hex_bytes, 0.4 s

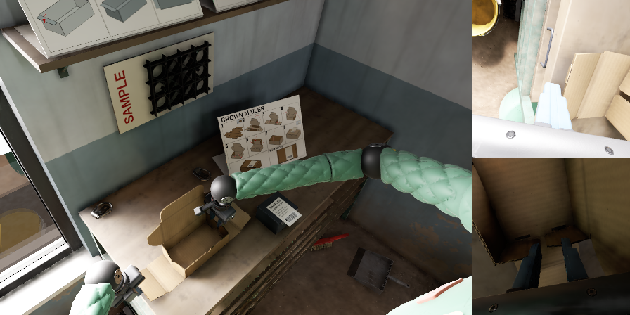R -6 958 655, -11 99 11, -71 -15 69, 28. L -242 1005 407, 23 95 23, 67 -32 67, 0. Base. Camera 1026, 5 69 72, 100 -7 0

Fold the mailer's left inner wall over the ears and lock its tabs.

8007FF7FF800800800BA47F5A2676E79B80680DFFF800800800
